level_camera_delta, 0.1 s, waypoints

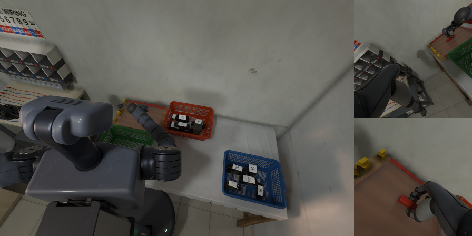R -249 989 762, -1 100 -1, 21 1 98, 18, tips 15 29 125, 23 62 126, 7 62 126, -10 40 66, -21 39 60. L -667 708 503, 0 100 0, -19 0 -98, 96, tips 15 12 123, 21 -106 124, 4 -106 125, -13 -107 122, -28 -104 102. Base. Camera 1780, 1 80 60, 100 -2 0

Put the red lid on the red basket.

R501500499500500500497t500505500i500501500m500501500r500500500l501500499 L501499500 B500500500
